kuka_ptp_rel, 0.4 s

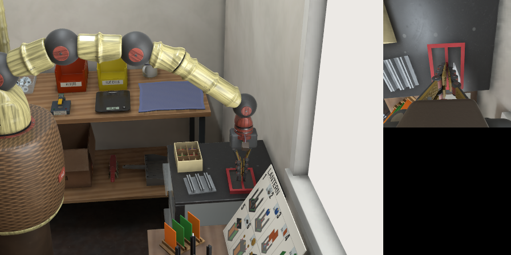R joints -11 69 13 44 1 53 -89, 816 161 36, 0 1 -100, 99 17 0, 3. Torso joints 414. Camera 864 -1671 1255, -11 86 -49, 99 12 0

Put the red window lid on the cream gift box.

PTP_REL {A1 -0.03, A2 -1.78, A3 0.29, A4 1.20, A5 0.00, A6 0.27, A7 0.03}
GRIP(0.4)
